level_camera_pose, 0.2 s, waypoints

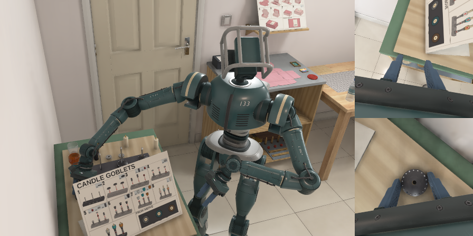R -417 1238 1172, -16 87 -46, -95 -1 32, 56. L 142 1129 1053, -57 79 -22, -38 -1 93, 45. Base. Camera 2115, 2 56 83, 100 -3 0
R396809543484587454405499532056 L536782513443579478462499593045 B500500500

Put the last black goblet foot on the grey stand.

R396809543484587454405499532045
